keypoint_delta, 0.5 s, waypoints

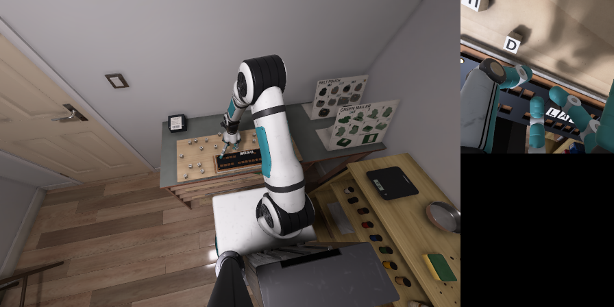R 11 837 544, 0 100 0, 95 0 -30, 29, tips 0 -23 147, 112 -36 129, 13 19 146, -13 18 147, -110 -35 132. Base. Head -10 60. Camera 1747, 0 87 50, 100 0 0

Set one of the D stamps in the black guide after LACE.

R449518511516500529484500471t500500500i501500500m500500500r500500500l497499497 B500500500 E499500
